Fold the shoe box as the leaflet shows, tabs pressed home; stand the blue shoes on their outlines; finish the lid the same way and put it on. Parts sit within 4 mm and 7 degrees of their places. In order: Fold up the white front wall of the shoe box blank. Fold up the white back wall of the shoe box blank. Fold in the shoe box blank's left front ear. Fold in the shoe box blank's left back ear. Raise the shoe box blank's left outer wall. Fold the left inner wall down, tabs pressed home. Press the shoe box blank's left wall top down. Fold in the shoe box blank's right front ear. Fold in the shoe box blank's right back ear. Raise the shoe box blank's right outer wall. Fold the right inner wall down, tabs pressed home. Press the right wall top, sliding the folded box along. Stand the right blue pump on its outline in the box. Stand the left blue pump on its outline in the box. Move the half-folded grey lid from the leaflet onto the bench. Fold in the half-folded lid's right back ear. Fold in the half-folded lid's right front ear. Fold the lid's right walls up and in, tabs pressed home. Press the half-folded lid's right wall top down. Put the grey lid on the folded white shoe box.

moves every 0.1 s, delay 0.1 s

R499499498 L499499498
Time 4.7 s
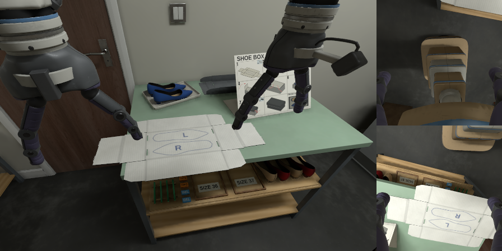C539 R540550318499600500407499463126t500426646i500574647e589483292 L461550298500600500593500537126t500575646i500426647e435482245 E479540

R499496498 L499496498
R500489498e499491500 L500489498e503490498
R500480498e499482500 L500481498e503480496
R500474498e498476499 L500474498e504474495
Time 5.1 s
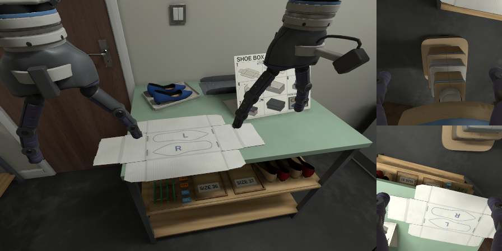C539 R540549318499600500407499463126t500426646i500574647e589484292 L461550298500600500593500537126t500575646i500426647e436483245 E479540

R499472498e497476498 L499472498e505475495
R499475499e498478499 L499475499e504477496
R499480499e500481502 L499480499e501479498
R499486499e502484505 L499486499e497481501
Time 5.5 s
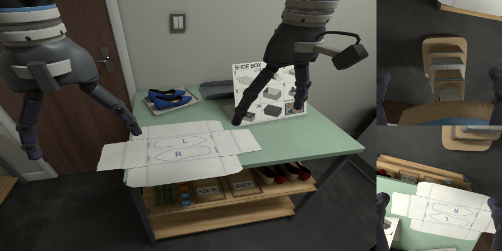C539 R540548319499600500407499463126t500426646i500574647e588483292 L461549299500600500593500537126t500575646i500426647e437481243 E479540

Le497489501
hold
R500499498
L499498498
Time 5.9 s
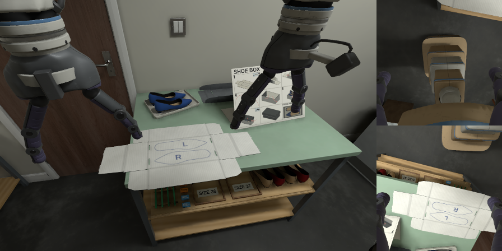C539 R540550319499600500407499463126t500426646i500574647e588483294 L461551299500600500593500537126t500575646i500426647e436480243 E479540

hold
hold
R502498500501500501500
R508496504502500502500
R515494508503500503500
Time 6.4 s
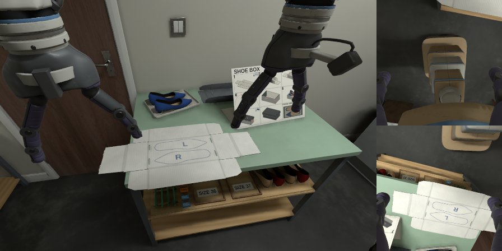C539 R540550320499600500407499463126t500426646i500574647e589483293 L460551299500600500593500537126t500575646i500426647e437480243 E479540

R522493511504499503500e519502488
R530493513506499505500e525504483
R536493514507498506500e532508481
R542496514507497507500e536513481
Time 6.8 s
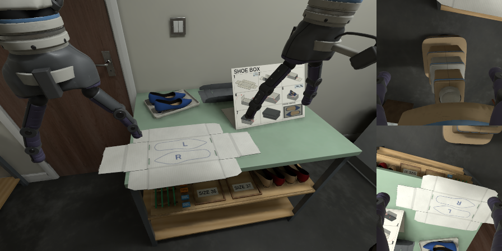C539 R549548325493600506407496462126t500426646i500574647e598485289 L461550299500600500593500537126t500575646i500426647e437480243 E479540

R545500513507495508500e539519480
R544507510507493509500e540526481
R542514508507491509500e540533482
R536522506508488510500e538540486
